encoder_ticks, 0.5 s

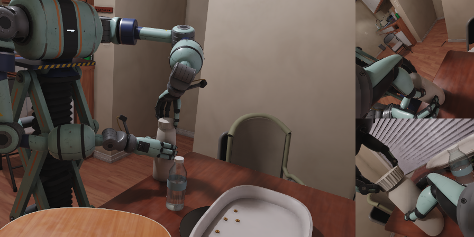R joints 8 8 -44 95 -153 21 -119, 457 149 871, 1 94 -34, 100 -1 1, 73, tips 16 2 125, 21 89 126, 5 91 125, -12 90 121. L joints 92 26 -109 91 110 -103 -149, 459 165 969, 1 -1 -100, 85 -53 2, 53, tips 23 -13 124, 22 -79 125, 4 -83 125, -13 -77 121. Torso joints 479. Camera 1022 -782 1306, -47 84 -28, 86 51 9
2137,2139,1543,3126,302,2282,691,73,16,2,125,21,89,126,5,91,125,-12,90,121,3093,2346,809,3078,3296,881,354,53,23,-13,124,22,-79,125,4,-83,125,-13,-77,121,479

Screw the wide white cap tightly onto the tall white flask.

2153,2144,1528,3110,322,2274,690,58,15,39,120,20,74,126,5,81,125,-12,85,121,3097,2329,791,3089,3267,876,296,35,11,-20,124,21,-77,125,5,-80,125,-11,-77,121,482
